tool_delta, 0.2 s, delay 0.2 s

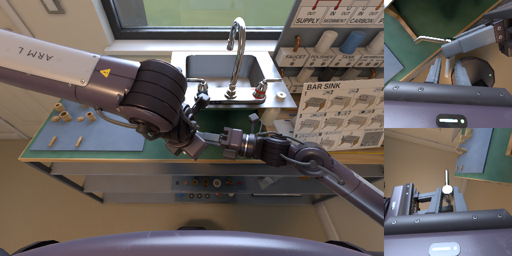R 22 412 273, -94 16 31, 24 94 24, 20. L -5 418 248, 16 94 31, 73 10 -68, 26. Base. Head 0 53. Camera 646, 0 80 60, 100 0 0

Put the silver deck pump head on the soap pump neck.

R500500500500500500480 L500500455500500500500 B500500500
